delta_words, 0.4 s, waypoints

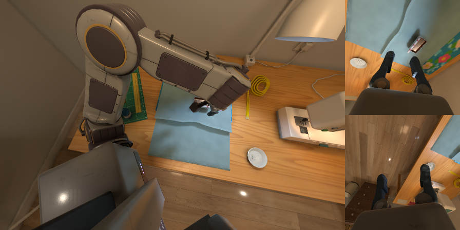R 290 251 -288, 0 100 0, -44 0 90, 72. L 147 412 193, 1 99 12, -13 -11 99, 34. Base. Head 64 69. Camera 661, 0 93 36, 100 0 0

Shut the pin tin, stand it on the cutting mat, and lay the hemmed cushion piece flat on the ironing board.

R right 0 tipaway 0 L down 83 away 58 tipaway 5 cw 10 tipleft 1 B500500500
